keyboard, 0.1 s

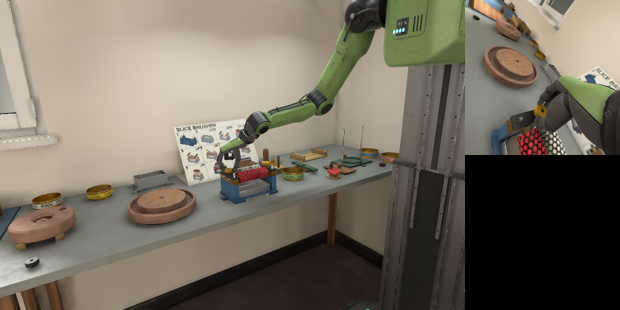R -29 313 1007, -8 99 9, -95 -11 31, 24, tips 15 30 124, 24 68 125, 6 69 125, -10 40 64. Base. Camera 438, -1 25 97, 100 5 0

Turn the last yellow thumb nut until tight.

> k3 e12 l2 x16 thumb 0 3 -1 ring 0 0 -1
